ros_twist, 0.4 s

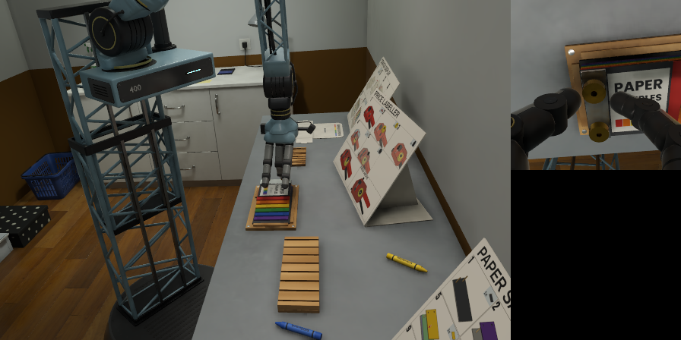R 415 264 88, 0 0 -100, 50 -87 0, 27, tips 0 -26 176, 30 125 157, 0 24 178, -30 122 159. Camera 1269 -627 704, -67 60 -44, 70 71 -9

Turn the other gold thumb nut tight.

twist: {linear: {x: 0.006, y: 0.002, z: 0.006}, angular: {x: 0.00, y: -0.01, z: 0.21}}
gripper: {position: 0.027}
thumb: {thumb_x: 0.000, thumb_y: 0.000, thumb_z: 0.000}
index: {index_x: 0.000, index_y: 0.000, index_z: 0.000}
middle: {middle_x: 0.000, middle_y: 0.000, middle_z: 0.000}
ring: {ring_x: 0.000, ring_y: 0.000, ring_z: 0.000}
